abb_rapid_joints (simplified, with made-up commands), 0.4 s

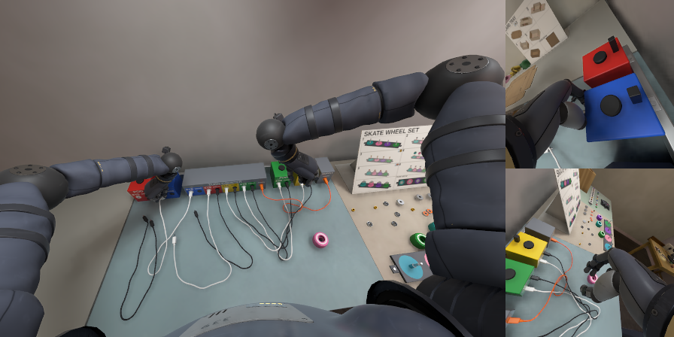R joints 107 28 -119 111 -85 103 2, 434 -201 235, 6 -1 -100, -23 -97 0, 25, tips 15 27 125, 24 67 125, 6 67 125, -10 41 66, -22 40 59. L joints 79 32 -116 72 -110 88 -25, 549 332 47, 5 0 -100, 26 -97 1, 1, tips 12 -41 122, 22 -51 123, 7 -63 126, -10 -43 56, -22 -42 51. Torso joints 773. Base. Head -7 50. Camera 118 -11 681, 64 -8 -76, -12 -99 0
T_ROB_R: MoveAbsJ [107.2,27.9,-119.3,111.4,-84.6,102.6,2.3], v10, fine, tool0;
T_ROB_R: g_MoveTo 25.3;
T_ROB_R: Set_thumb [14.9,26.5,124.5];
T_ROB_R: Set_index [23.8,66.5,125.3];
T_ROB_R: Set_middle [6.5,67.1,124.9];
T_ROB_R: Set_ring [-9.8,40.6,65.9];
T_ROB_R: Set_little [-21.8,39.5,59.3];
T_ROB_L: MoveAbsJ [79.0,32.3,-116.3,72.4,-110.4,87.6,-25.4], v10, fine, tool0;
T_ROB_L: g_MoveTo 0.5;
T_ROB_L: Set_thumb [11.6,-41.2,122.5];
T_ROB_L: Set_index [22.0,-50.9,123.4];
T_ROB_L: Set_middle [7.0,-62.6,126.1];
T_ROB_L: Set_ring [-10.0,-42.6,55.8];
T_ROB_L: Set_little [-21.7,-41.6,50.9];
Set_torso [773.0];
Set_base [0.0,0.0,0.0];
Set_head [-6.9,49.9];

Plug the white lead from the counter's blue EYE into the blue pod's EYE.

T_ROB_R: MoveAbsJ [107.1,27.7,-119.3,110.7,-84.6,102.6,1.8], v10, fine, tool0;
T_ROB_R: g_MoveTo 25.4;
T_ROB_R: Set_thumb [14.8,26.7,124.5];
T_ROB_R: Set_index [23.8,67.3,125.1];
T_ROB_R: Set_ring [-9.9,40.6,65.5];
T_ROB_R: Set_little [-21.6,39.5,59.3];
T_ROB_L: MoveAbsJ [79.5,33.0,-117.2,74.1,-112.3,86.6,-27.5], v20, fine, tool0;
T_ROB_L: g_MoveTo 0.0;
T_ROB_L: Set_thumb [17.1,-52.8,118.2];
T_ROB_L: Set_index [22.2,-48.5,122.4];
T_ROB_L: Set_middle [6.2,-50.8,121.3];
T_ROB_L: Set_ring [-10.5,-42.1,55.8];
T_ROB_L: Set_little [-21.0,-40.8,51.6];
